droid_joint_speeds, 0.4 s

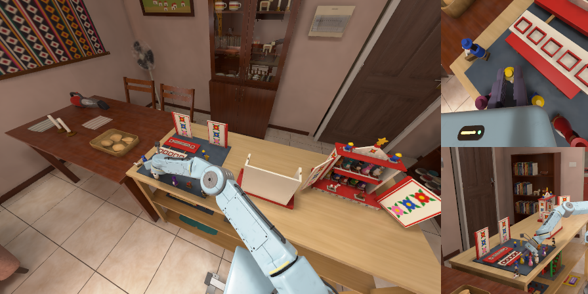R joints -51 81 50 46 -119 39 -118, 426 770 68, 48 65 -59, 80 -59 0, 13. Torso joints 525. Base. Head 22 43. Camera 17 215 718, 68 27 -69, 37 -93 0

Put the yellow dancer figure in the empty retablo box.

[0.00, -0.04, 0.00, 0.01, 0.04, 0.02, -0.03, 1.00, 0.000, 0.000, 0.000, 0.000, 0.00, 0.00]
